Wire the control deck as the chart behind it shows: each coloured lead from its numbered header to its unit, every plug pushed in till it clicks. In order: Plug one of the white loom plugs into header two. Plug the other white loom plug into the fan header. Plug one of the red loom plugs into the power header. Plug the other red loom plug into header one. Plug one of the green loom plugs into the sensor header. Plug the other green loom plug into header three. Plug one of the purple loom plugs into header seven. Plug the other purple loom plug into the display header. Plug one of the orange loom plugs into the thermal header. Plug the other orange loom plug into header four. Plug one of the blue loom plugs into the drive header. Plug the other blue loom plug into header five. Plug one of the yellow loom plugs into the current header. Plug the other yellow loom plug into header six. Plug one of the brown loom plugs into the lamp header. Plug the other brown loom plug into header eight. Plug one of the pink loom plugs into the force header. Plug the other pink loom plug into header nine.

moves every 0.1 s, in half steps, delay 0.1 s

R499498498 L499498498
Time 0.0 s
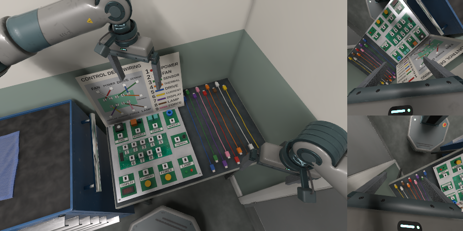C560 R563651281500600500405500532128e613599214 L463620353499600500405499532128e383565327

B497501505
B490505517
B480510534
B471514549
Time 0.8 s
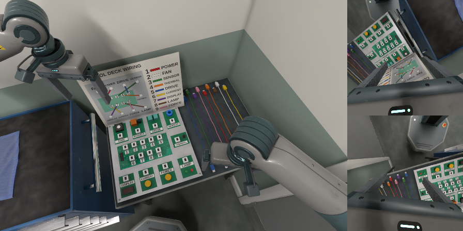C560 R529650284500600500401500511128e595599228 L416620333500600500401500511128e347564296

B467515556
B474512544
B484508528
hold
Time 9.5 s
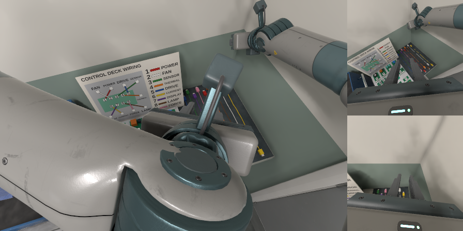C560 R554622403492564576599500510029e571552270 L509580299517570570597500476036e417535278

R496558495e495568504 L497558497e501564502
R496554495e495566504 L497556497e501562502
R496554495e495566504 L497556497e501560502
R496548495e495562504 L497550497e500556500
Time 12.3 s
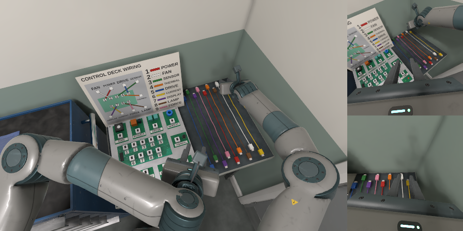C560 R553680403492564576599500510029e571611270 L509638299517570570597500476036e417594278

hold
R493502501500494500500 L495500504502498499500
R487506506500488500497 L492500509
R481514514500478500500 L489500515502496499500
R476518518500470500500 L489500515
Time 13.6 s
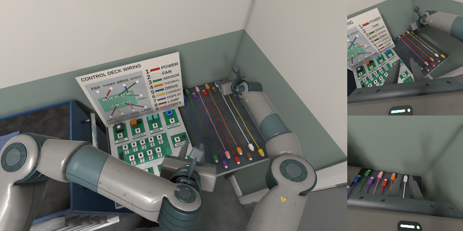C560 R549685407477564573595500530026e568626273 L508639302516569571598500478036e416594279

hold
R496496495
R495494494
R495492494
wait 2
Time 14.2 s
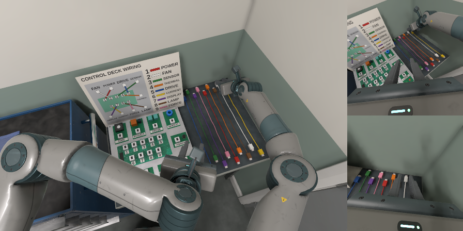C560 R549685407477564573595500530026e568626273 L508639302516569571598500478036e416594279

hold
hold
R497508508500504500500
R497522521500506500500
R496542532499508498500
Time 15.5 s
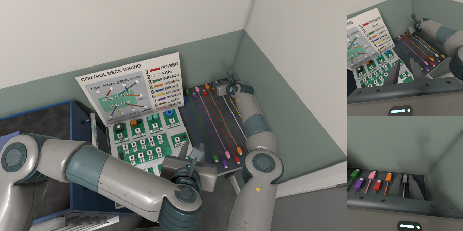C560 R549697414480565574597500526026e555636280 L508639302516569571598500478036e416594279

hold
hold
R498496494500502500474
hold
hold
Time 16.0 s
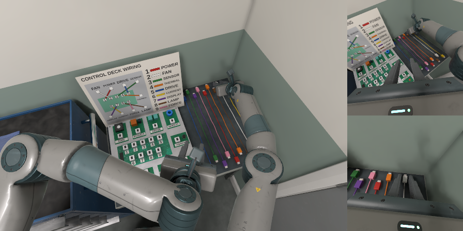C560 R549698414480565574597500526021e555636280 L508639302516569571598500478036e416594279

hold
R496492495
R498478491
R500458487
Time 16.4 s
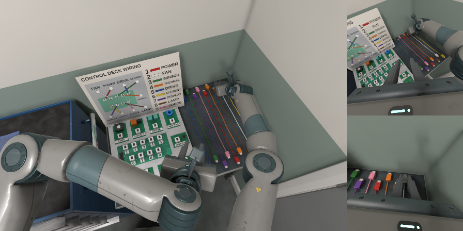C560 R549697414481565574597500525015e556636280 L508639302516569571598500478036e416594279

R506434471496500498500
R511416451490500498500
R517406427483502496500
R524404408479504494500
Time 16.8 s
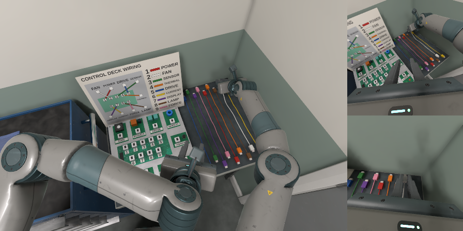C560 R550688410482567572597500525015e561629277 L508639302516569570598500478036e416594279

R529402396476504494500
R532404390475506495500e558402442
R532402390475506495500
R532402390475508495500
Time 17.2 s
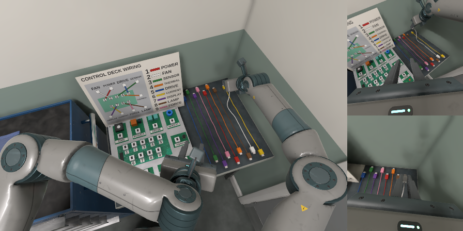C560 R555673395486575565598500522015e573612268 L508639302516569571598500478036e416594279

R532402390475508495500
R535402391473510497500
R535402391473512497500
R533402392472512495500
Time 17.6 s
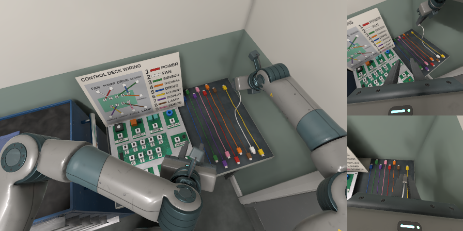C560 R560658378490583555599500517015e581599258 L508639302516569570598500478036e416594279

R535402393472514495500e512440455
R535400393473514497500e507440459
R536400392473516497500
R536400392473518499500
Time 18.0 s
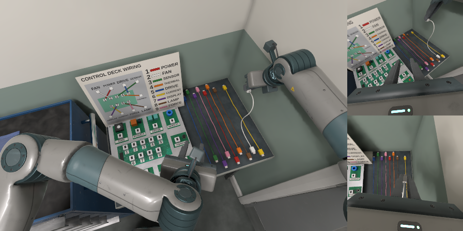C560 R566643362496590544600500510015e585590249 L508639302516569570598500478036e416594279

R534400399475518498500
R531400407476518500500e497468481
R524400424480520499500e491470489
R519404439484520500500
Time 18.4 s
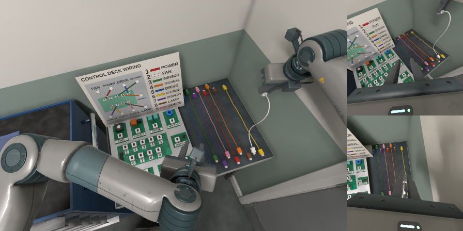C560 R572628347500594533600500500015e586582242 L508639302516569571598500478036e416594279

R513416460487520500500
R507430478492516499500
R504444489494514500500
R500452494494512500500
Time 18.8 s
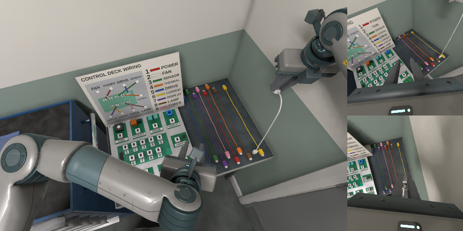C560 R575616341503596527599500490015e584577242 L508639302516569571598500478036e416594279

R499454496496512501500
R495454497496514501500
R489456496497514500500
R480458496497514500500
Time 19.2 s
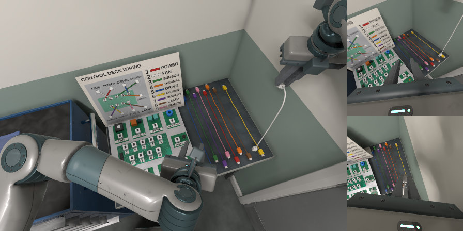C560 R575609341504597524599500483015e580574244 L508639302516569571598500478036e416594279

R473460497497512500500
R466462498497512500500
R458464497496512501500
R452464497496514501500
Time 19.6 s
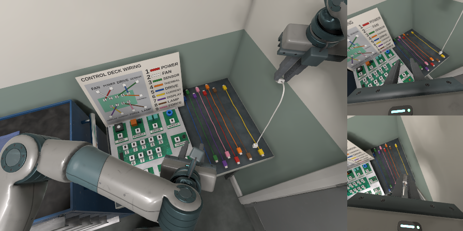C560 R571603341505597522597500476015e575570246 L508639302516569571598500478036e416594279

R449466493493520501500
R448466492491528502500
R448468489488538505500
R449470486487544506500
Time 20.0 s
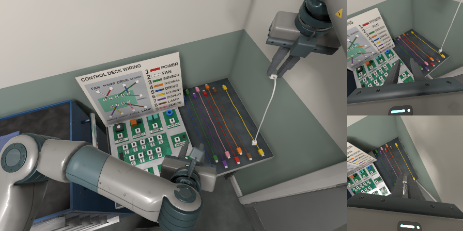C560 R564598340507598518594500465015e569566249 L508639302516569571598500478036e416594279

R446472483485548507500
R443472480485550507500
R438474477487550509500
R437474476487550509500e446484520
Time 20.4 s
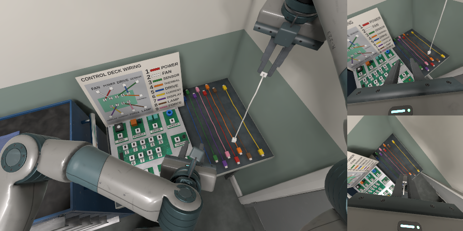C560 R555594338506599509582500442015e560563254 L508639302516569570598500478036e416594279

R435476474488550510500
R435476471489550512500
R437478470489550512500
R441480469491548513500
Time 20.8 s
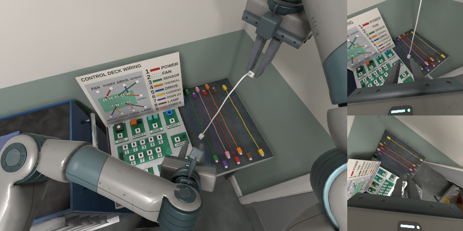C560 R546591334502600501563500422015e553559256 L508639302516569571598500478036e416594279

R446482468492548515500
R449484465492550515500
R455484463495550515500
R459484462495550515500
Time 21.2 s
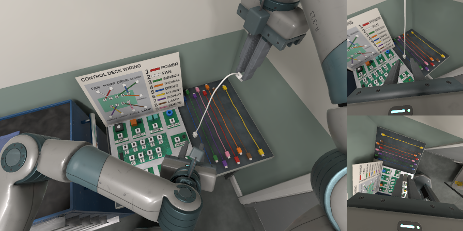C560 R537588330494600497540500408015e552558256 L508639302516569570598500478036e416594279

R464486462496550517500
R469488461496550517500
R473490460496550517500
R477490461499548517500e543494455
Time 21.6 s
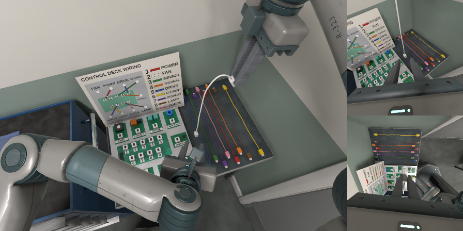C560 R532587324485599498513500401015e557557251 L508639302516569570598500478036e416594279

R481490463500544516500
R484492466500540513500
R489492472499532511500
R491496481499522508500
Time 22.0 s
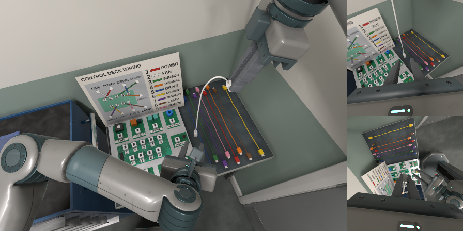C560 R530586318477597503487500401015e565555242 L508639302516569571598500478036e416594279

R494496487500514506500 L497498500
hold
hold
hold
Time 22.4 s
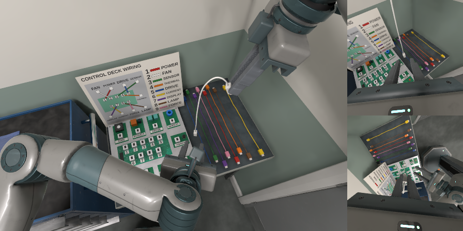C560 R529585317475597504481499402015e567555240 L508639302516569570598500478036e416594279

hold
hold
hold
hold
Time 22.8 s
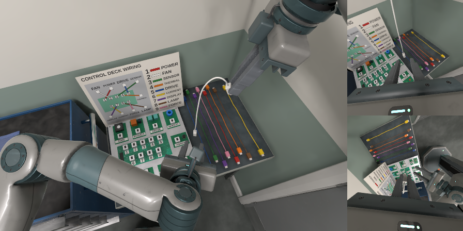C560 R529585317475597504481499402015e567555240 L508639302516569570598500478036e416594279

R502498496 L498514504
R506498495 L497532515
R510498494 L498558528
R512498495 L496574538500498500500
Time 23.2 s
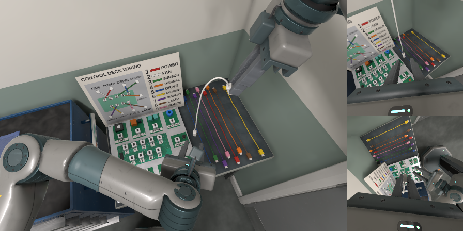C560 R530585317475597504481499402015e567555239 L508641303516569571598500478036e416596279

L497572537
L496558530
L497534515500500500500
R498496494
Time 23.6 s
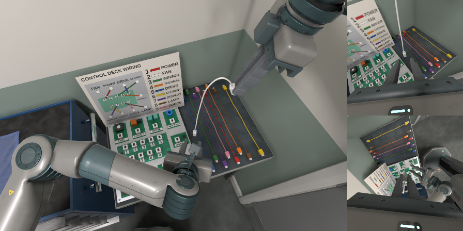C560 R531585317475597504481499402015e568556239 L508652309515569570598500479036e415603281

hold
hold
hold
L497498500
hold
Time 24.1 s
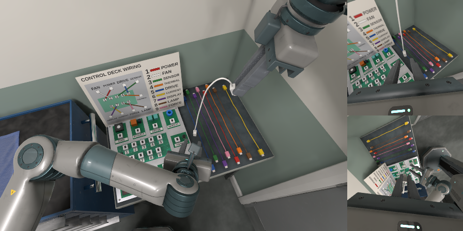C560 R532585317475597504481499402015e568556239 L508654310515569570598500479036e415604281

hold
hold
L497496500
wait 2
L499498498
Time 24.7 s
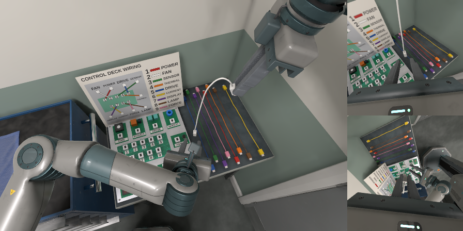C560 R531585317475597504481499402015e568556239 L507654310515569570598500479036e414604281

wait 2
L502502511
L507508526
L510512542
L512516550
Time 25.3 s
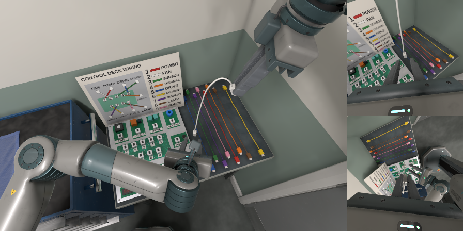C560 R531585317475597504481499402015e568556239 L508654312515569570598500479036e414605281

L510514545
L509510535
L504504520
hold
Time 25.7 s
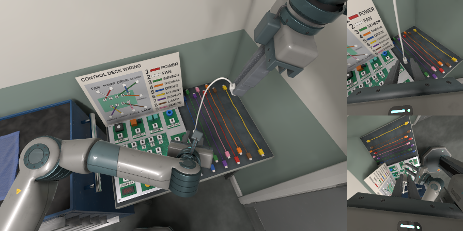C560 R531585317475597504481499402015e568556239 L510657320515570570598500479036e415607282

hold
hold
L499498498500500500464
hold
hold
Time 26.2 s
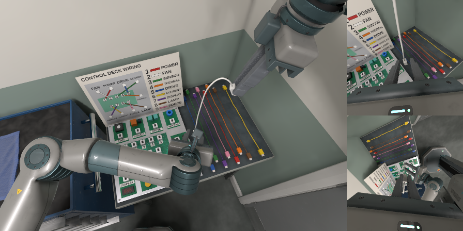C560 R531585317475597504481499402015e568556239 L510657320515569570598500479027e415607282

hold
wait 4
L499498496
hold
hold
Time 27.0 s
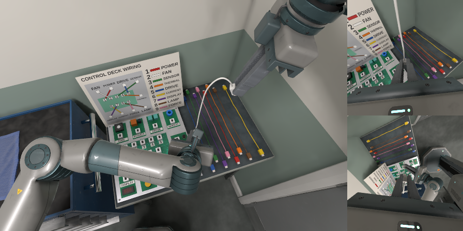C560 R531585317475597504481499402015e568556239 L510657320515570570598500479011e415607282

R484514500503496503500 L474498501500496500500
R470534505502494506500 L449500505500490500500
R448564513502490509500 L410500512499482498500
R431586518503486513500 L380502517499476498500
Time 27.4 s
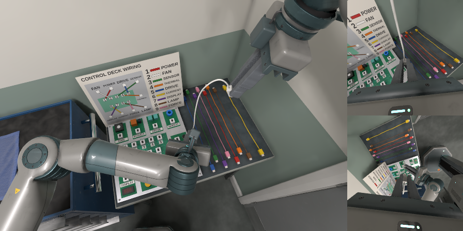C560 R528590317473596504484500401015e570558240 L505657321513569571598500482011e411607283

R420602521502484514500 L358504519497472500500
R415608521502482517500 L351506520498470501500e407498514
R415610521502482517500 L350506519498470501500e408496510
R414610519503482519500 L348506520498468501500
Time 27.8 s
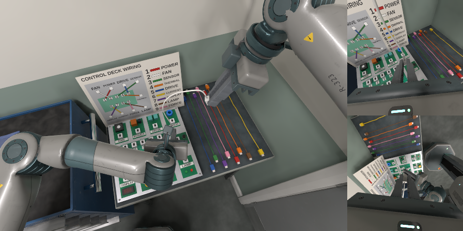C560 R517604321466594502492500400015e572563243 L485658324504570571600499495011e400608285

R415610521503482519500 L348510520498468501500
R412610521502482517500e495550549 L348516520496470501500
R412610521502482517500 L350526519497472500500
R412610521500482516500 L353534519497474500500
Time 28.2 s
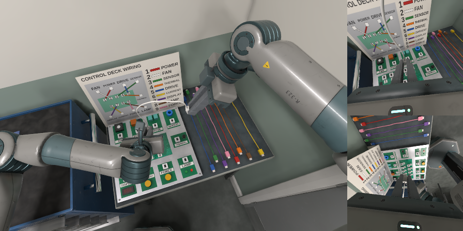C560 R504622324458591499502500400015e573571250 L462660327492571570599499512011e385608286

R412608518499482517500 L357550518498476501500
R411608516499482517500 L365562519498478501500
R410608515499484517500 L374580516498482501500e411550489
R408606513500484516500 L385586517500484500500e417554487
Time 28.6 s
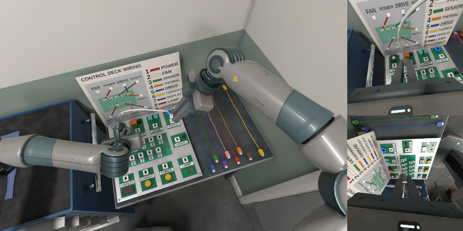C560 R490639328450587494512500401015e570579258 L440668330483571568597500524011e368613285

R406604510499486514500 L408576510e430544486
R403602504499486514500 L436556508500494500500
R399600500499486514500 L464530502
R398596493499486514500
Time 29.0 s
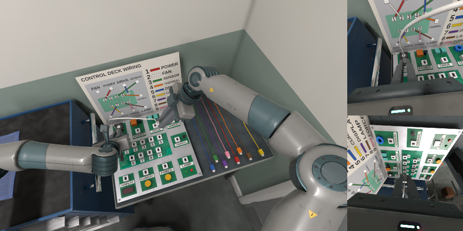C560 R476656329445582488520500402015e565589268 L426680333480571567596500529011e357620283

R393592484499488511500
R390586476498490510500e442550550
R387582471499492508500 L499498498
R390576468498492507500
